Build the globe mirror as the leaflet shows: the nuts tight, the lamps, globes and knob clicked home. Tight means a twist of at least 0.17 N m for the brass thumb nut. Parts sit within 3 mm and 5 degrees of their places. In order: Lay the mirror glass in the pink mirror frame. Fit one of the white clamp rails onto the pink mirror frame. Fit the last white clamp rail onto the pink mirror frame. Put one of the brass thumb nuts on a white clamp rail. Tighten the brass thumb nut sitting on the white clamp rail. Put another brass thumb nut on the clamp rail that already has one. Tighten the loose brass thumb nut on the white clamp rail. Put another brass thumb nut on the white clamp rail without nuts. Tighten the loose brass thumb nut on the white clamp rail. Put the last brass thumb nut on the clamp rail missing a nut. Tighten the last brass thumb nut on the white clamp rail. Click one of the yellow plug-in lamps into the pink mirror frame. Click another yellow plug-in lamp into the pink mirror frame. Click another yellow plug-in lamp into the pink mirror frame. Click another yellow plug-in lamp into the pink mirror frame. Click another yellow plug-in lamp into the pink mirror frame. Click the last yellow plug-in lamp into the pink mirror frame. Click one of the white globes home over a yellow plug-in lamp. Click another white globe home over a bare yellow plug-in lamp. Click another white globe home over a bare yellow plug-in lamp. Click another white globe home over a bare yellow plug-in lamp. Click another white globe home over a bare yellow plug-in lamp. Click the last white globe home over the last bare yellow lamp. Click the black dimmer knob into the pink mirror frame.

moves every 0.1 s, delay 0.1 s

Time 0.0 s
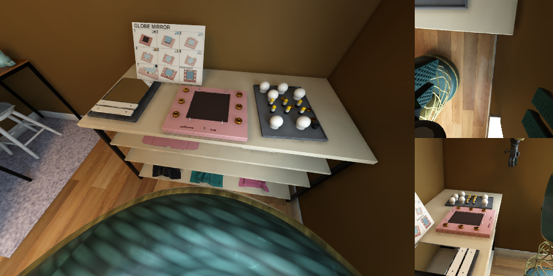C551 R639552309500600500593500463112e542448255 E522552

hold
B499500504
B498500514
B496500527
R499500502 B493500540
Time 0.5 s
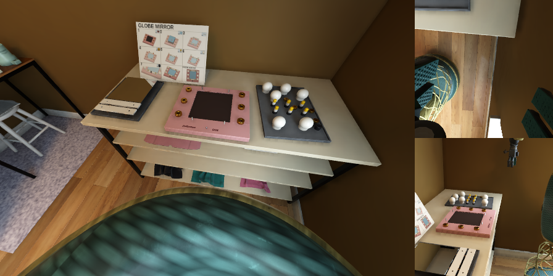C551 R639552309500600500593500463112e542448255 E522552

B491500551
R498499500 B489499561
B488499568
R498500501 B488499573
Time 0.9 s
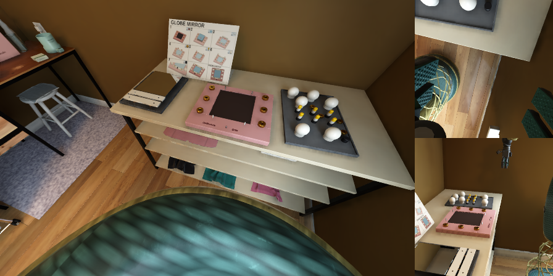C551 R639552309500600500593500463112e543448254 E522552

B487499575
R500500501 B487499574
B488499571
B489499565
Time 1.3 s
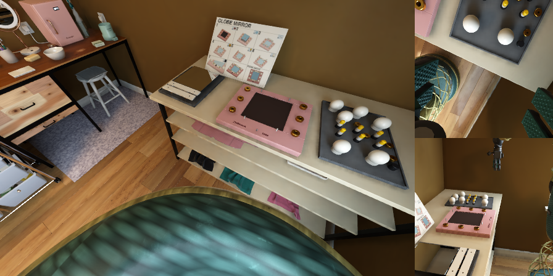C551 R638552310500600500593500463112e542448255 E522552

B490499557
R500500499 B491500547
B493500536
R501500498 B496500523
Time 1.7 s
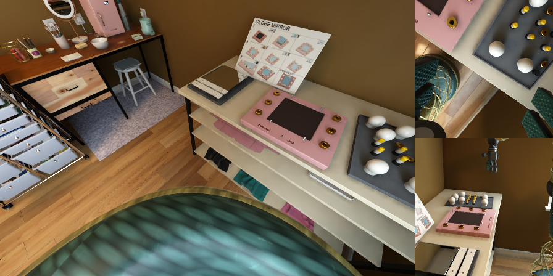C551 R638552310500600500593500463112e542448255 E522552

hold
R501500499
hold
hold
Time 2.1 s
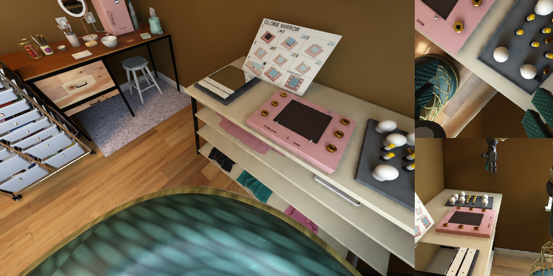C551 R639552309500600500593500463112e542448255 E522552

hold
R500500500
hold
hold
hold
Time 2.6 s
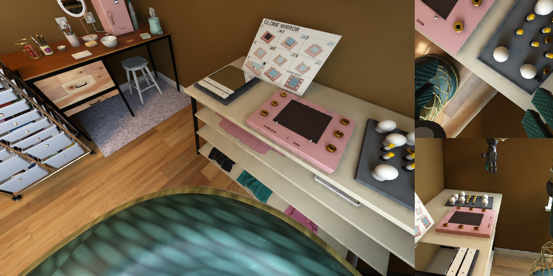C551 R639552309500600500593500463112e542448255 E522552

E492500
E469500
E436500
E404500
E385500
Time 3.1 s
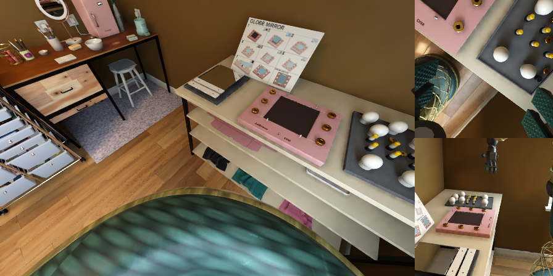C551 R625552331500600500598500478112e538448262 E513552

E384500
E401500
E433500
hold
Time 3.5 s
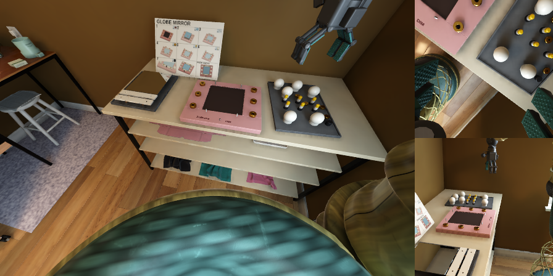C551 R568552378500600500597500525112e521448277 E486552

hold
hold
hold
hold
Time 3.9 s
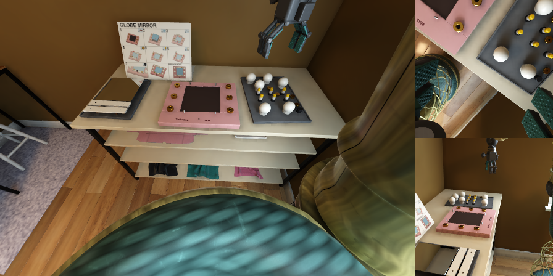C551 R556552383500600500594500533112e518448279 E481552

hold
R486505505500501503460
R471511510499502507460
R459516515498503510460
R452518517498504512460e506503520
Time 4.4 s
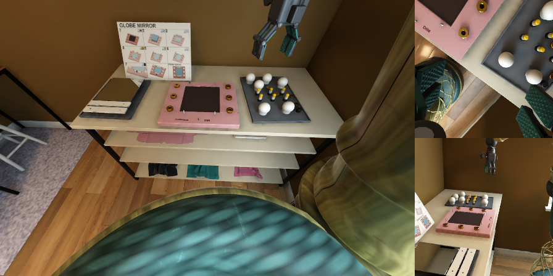C551 R550555385496600499595504531089e519448281 E481552

R449518518499504513460e507503521
R449518518499504514472e509504523
R450518518499504514500e510505524
R449519519499504514500e510506526
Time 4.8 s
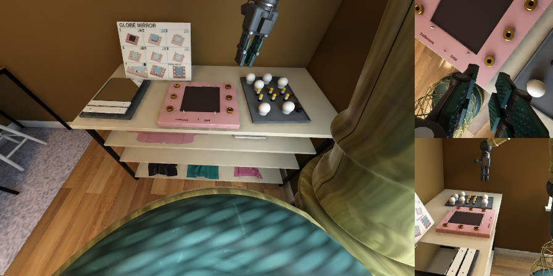C551 R526564394475597497594525525026e521450293 E481552

R448519519499504514500
R449519518498504514500
R450518518498504514500
R450517519499504514500e509510529
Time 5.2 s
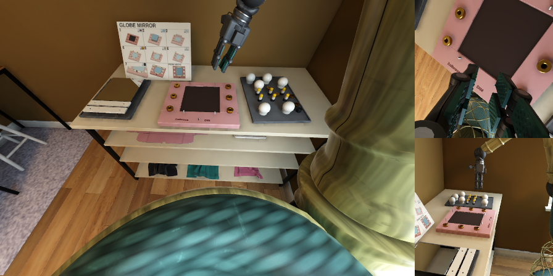C551 R504572402457590496588543519026e526454306 E481552

R449518519499505513500
R449518518499505513500
R450518519499504514500
R451518519499504514500e510518535
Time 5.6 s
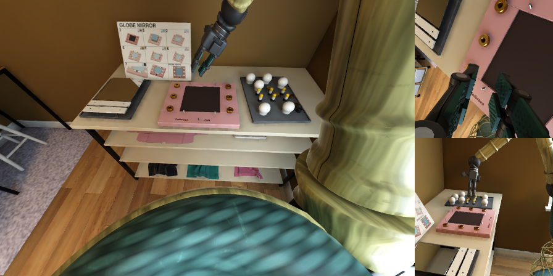C551 R482581410441581497580559512026e529460320 E481552

R449518519499505514500e507521536
R449518518499505514500e508523537
R450518519499505514500
R451518519499504513500
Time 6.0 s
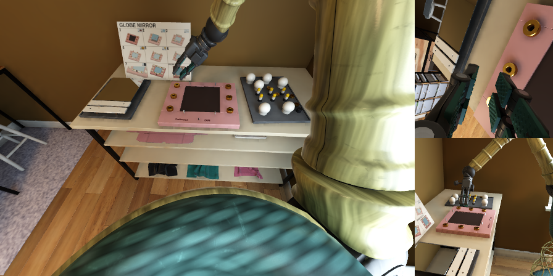C551 R460589418426567500567574506026e531470336 E481552

R450518519499504513500e505531538
R450518519499505513500e502534538
R451520519499505513500e499537537
R452522519499504511500e494539535
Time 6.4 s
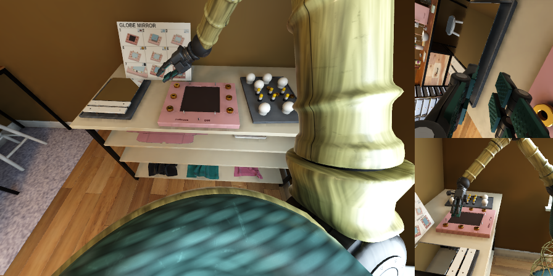C551 R438597426415553503553585500026e530484351 E481552

R454525518500503509500e488540531
R457526516500502506500
R465523513500501504500
R475518510
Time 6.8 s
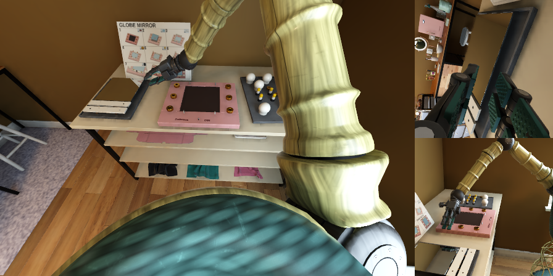C551 R419608433410543505543590497026e523500362 E481552

R488510505
R496503501
hold
hold
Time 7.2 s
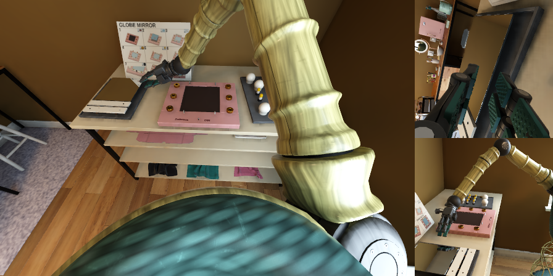C551 R415611435409542505542591497026e521503364 E481552

R490506500
R481511500
R475516501e481515504
R475515502e480516504
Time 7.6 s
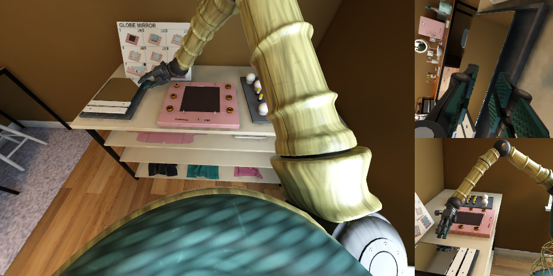C551 R409615435410542505542591498026e516508366 E481552

R478513500e483514503
R482510501
R485508501
R487505501
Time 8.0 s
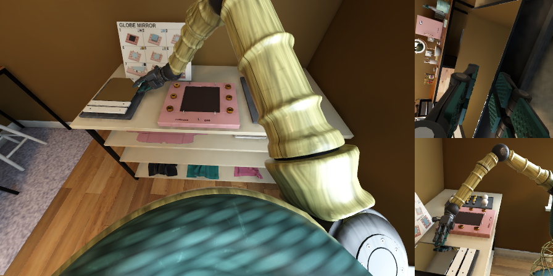C551 R401620435410542505542591498026e511512367 E481552

R493503499
hold
R500500500
R500500500500501500474
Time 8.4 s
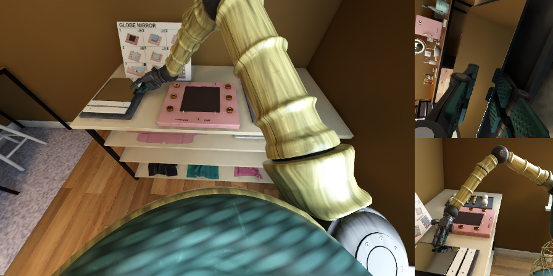C551 R397622435410542505542591498026e509515367 E481552

hold
hold
hold
R499500500
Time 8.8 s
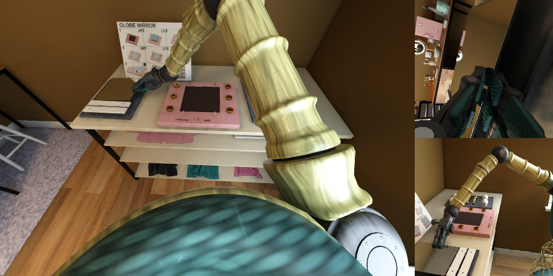C551 R397621435409542506541591497009e509515367 E481552

R498492500
R497482500
R496475500500500498500
R495472500500500499500e495482488
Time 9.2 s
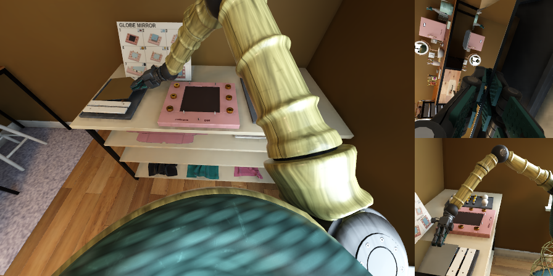C551 R397617435409540506540592497007e510513367 E481552

R496467500500500501500e499481488
R500464499501500503500e506480489
R513463497501500504500
R527470495500500504500
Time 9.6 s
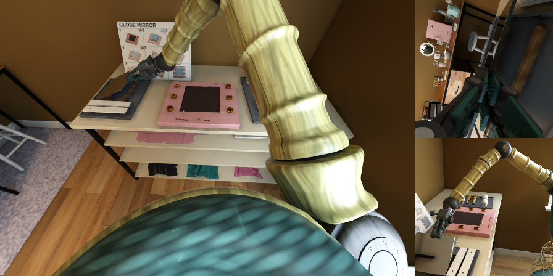C551 R396602435407537506537593498004e513503361 E481552

R539482494500499504500
R547494493e538486500
R549499492e537488499
R548498491e537489498
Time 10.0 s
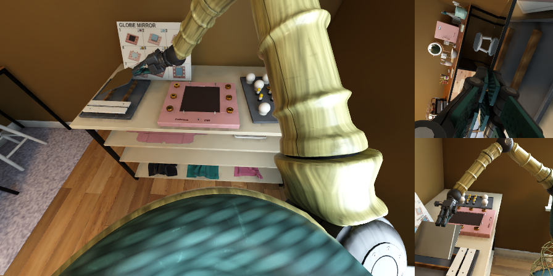C551 R414596433407535505535594498003e528495360 E481552

R549499491e538490498
R550499492e537491498
R549500491e537492497
R549500491500499501500e536493496
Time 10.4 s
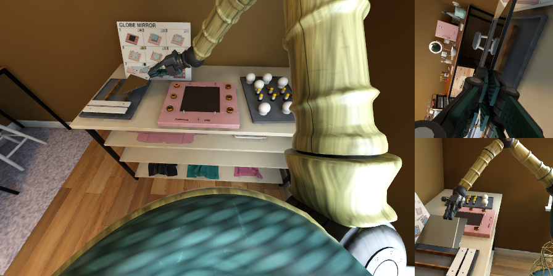C551 R435596429406535505535594498003e543490358 E481552

R549499491e536494495
R549499492e536495494
R549499492e535495493
R549500492e534496493
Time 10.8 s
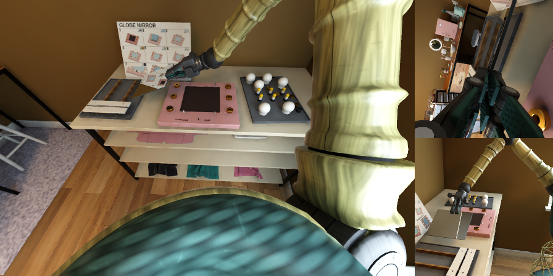C551 R456596426407535504535594498003e558486354 E481552

R549499491e534497492
R549499491500499502500e534498491
R548499491e533498491
R549500492e532498490
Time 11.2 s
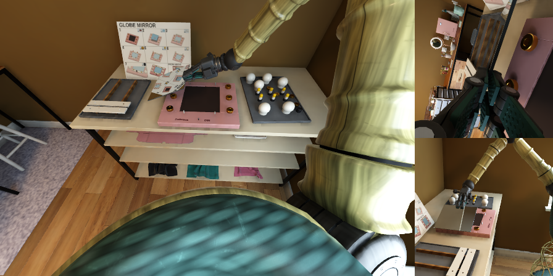C551 R477595422406535504535594498003e571484350 E481552

R548500492e531498490
R548500492e531500490
R544504492e528503492
R539509493
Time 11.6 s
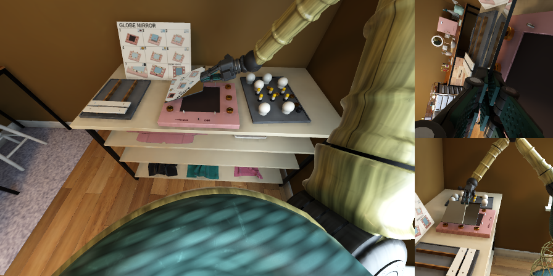C551 R498596419406535504535594498003e583483345 E481552

R530514495
R522516496500499501500
R511511497
hold
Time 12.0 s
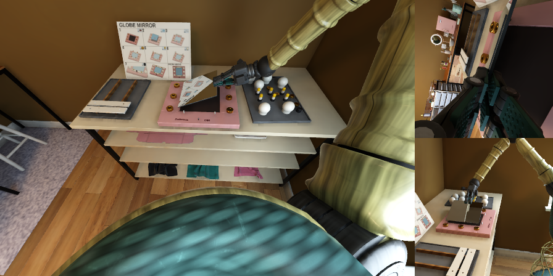C551 R510601417406535503535594499003e588486345 E481552

hold
hold
R500499500
R500499500500500502500
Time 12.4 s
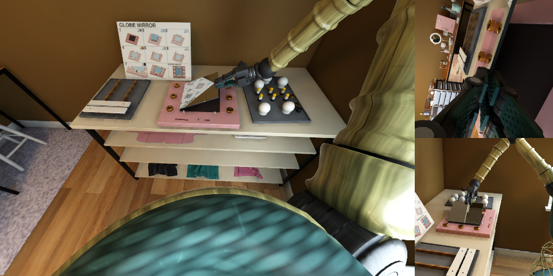C551 R510602417406535503535594499003e589486346 E481552

R500500501501501502500
R499504502503501502500
R499506502503501502500
R499506501
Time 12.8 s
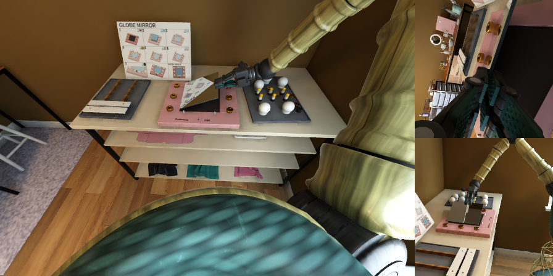C551 R510604417406534505534594501003e591488347 E481552

R500504500
R499501500501500501500e497501503
R499500500501499501500e495500503
R499499500501497501500e498501502
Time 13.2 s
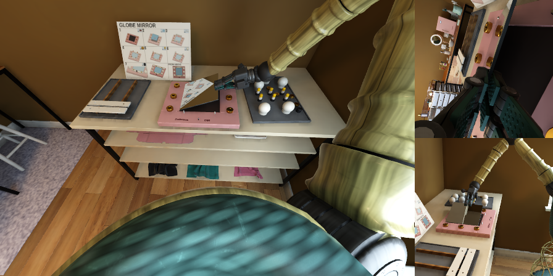C551 R510605418406533505534594501004e590489348 E481552

R499500500e499503503
R499501500500499501500e500502502
R499502499499500501500e501502501
R499502499498501500500e500501501
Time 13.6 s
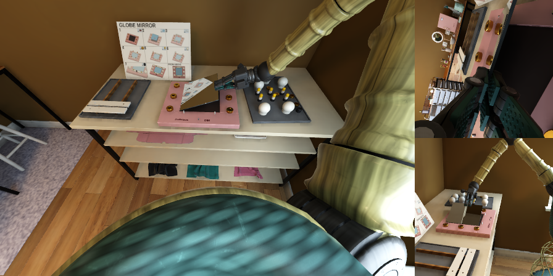C551 R510606418406533502533594502003e589490349 E481552

R499502499e500500501
Re499500501
hold
R498500500
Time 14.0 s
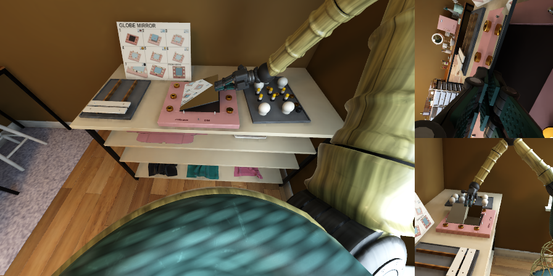C551 R511607418406533503533595500003e590490349 E481552

hold
hold
R498500500499499500500
hold
hold
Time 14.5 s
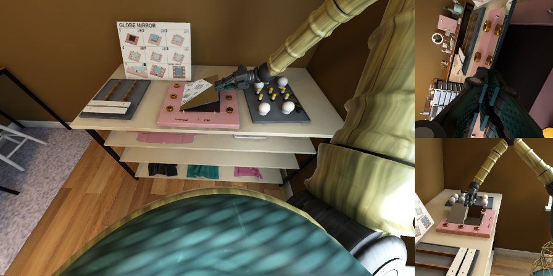C551 R511607418406533503533595501003e589491349 E481552

R497500499499499500500
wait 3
R497495498
R497490497
R498487495499500499500
R500488495499502500500
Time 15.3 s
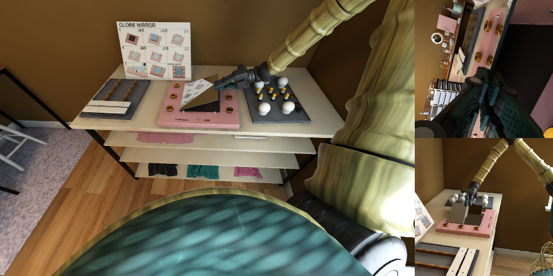C551 R510604417406534502534594500003e588487347 E481552

R501493496
hold
hold
hold
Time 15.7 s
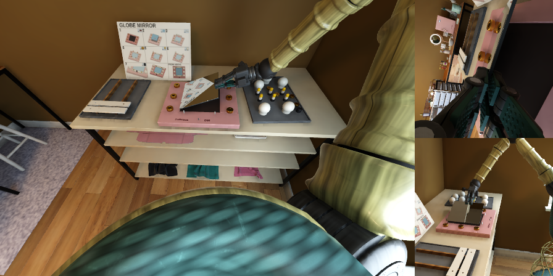C551 R510602416406535504535594499003e589486345 E481552

hold
hold
R499498499
hold
hold
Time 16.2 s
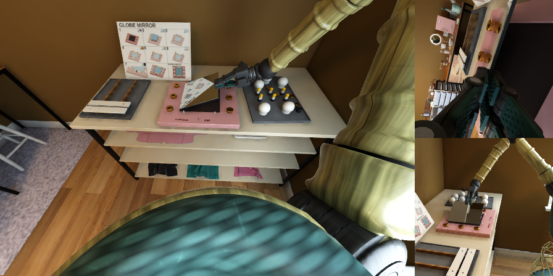C551 R510602416406535504535594498003e589486345 E481552

hold
R500499499502500501500
R500501498503501500500
R499503498
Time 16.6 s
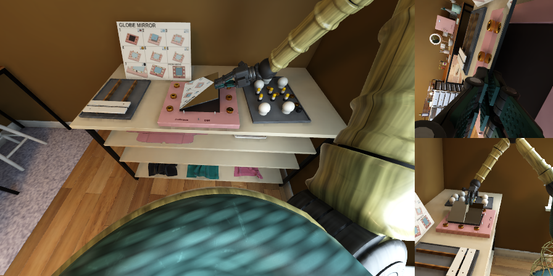C551 R510603416407535505536593500003e589486345 E481552

R499504499501500501500
hold
R500500500500498501500
R500498499500497501500
